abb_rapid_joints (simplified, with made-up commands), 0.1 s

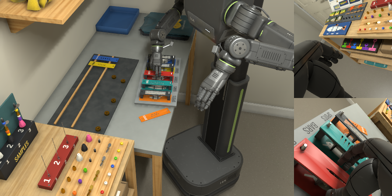R joints -44 39 -6 129 47 -44 -39, 225 -190 875, 1 2 -100, 58 81 3, 42, tips 13 10 105, 20 65 106, 6 64 106, -9 36 47, -19 35 43. L joints 117 104 -102 136 -109 77 -137, 380 390 1206, 0 0 -100, -99 -17 0, 81, tips 13 10 103, 18 -89 104, 3 -90 105, -11 -90 102, -24 -88 86. Torso joints 874. Base. Camera 958 1016 1963, -35 -65 -67, -87 49 -2
T_ROB_R: MoveAbsJ [-43.5,38.8,-6.0,128.6,46.7,-44.5,-38.9], v10, fine, tool0;
T_ROB_R: g_MoveTo 41.6;
T_ROB_R: Set_thumb [13.3,10.1,104.7];
T_ROB_R: Set_index [20.3,64.5,105.7];
T_ROB_R: Set_middle [5.9,64.1,105.8];
T_ROB_R: Set_ring [-8.8,35.6,47.3];
T_ROB_R: Set_little [-18.5,35.2,43.3];
T_ROB_L: MoveAbsJ [116.8,103.9,-101.7,135.9,-109.1,77.1,-137.2], v10, fine, tool0;
T_ROB_L: g_MoveTo 80.6;
T_ROB_L: Set_thumb [12.7,10.4,103.3];
T_ROB_L: Set_index [17.7,-89.0,104.3];
T_ROB_L: Set_middle [3.3,-89.5,105.2];
T_ROB_L: Set_ring [-10.5,-90.1,102.1];
T_ROB_L: Set_little [-23.7,-87.9,85.7];
Set_torso [873.8];
Set_base [0.0,0.0,0.0];

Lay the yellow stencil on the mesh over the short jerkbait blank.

T_ROB_R: g_MoveTo 49.9;
T_ROB_R: Set_thumb [12.3,8.1,104.7];
T_ROB_R: Set_index [20.2,68.7,105.6];
T_ROB_R: Set_middle [5.9,70.1,105.8];
T_ROB_R: Set_ring [-8.8,34.9,51.2];
T_ROB_R: Set_little [-18.5,34.2,45.3];
Set_base [0.1,0.3,0.0];
